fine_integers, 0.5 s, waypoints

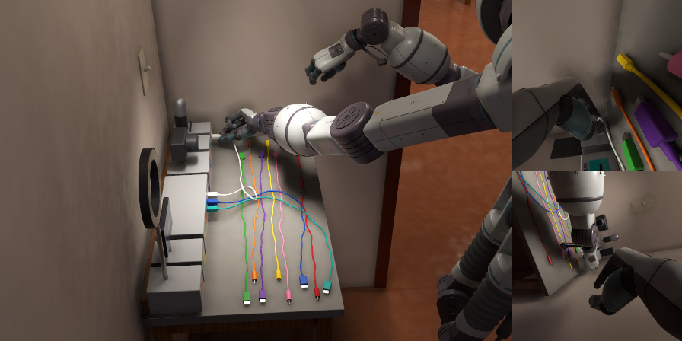R 519 -458 228, 33 -49 -81, 82 57 0, 7, tips 21 39 153, 24 77 155, 9 54 93. L 825 -376 39, 84 13 -53, -24 96 -15, 0, tips 23 -46 153, 24 -71 155, 8 -54 93. Base. Camera 326 1274 1084, 19 -80 -57, -98 -21 -4
51949,-45792,22847,11872,22615,-3918,674,2126,3866,15299,2366,7738,15485,884,5421,9259,82538,-37609,3906,-3425,20978,-124,0,2273,-4551,15301,2428,-7148,15480,849,-5413,9293,0,0,0

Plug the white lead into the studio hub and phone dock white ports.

52002,-45784,22841,11872,22617,-3919,656,2139,3816,15296,2363,7708,15480,884,5445,9227,83767,-37050,3693,-3429,20968,-105,24,2088,-4670,15260,2485,-6944,15426,840,-5417,9279,-26,1,-6
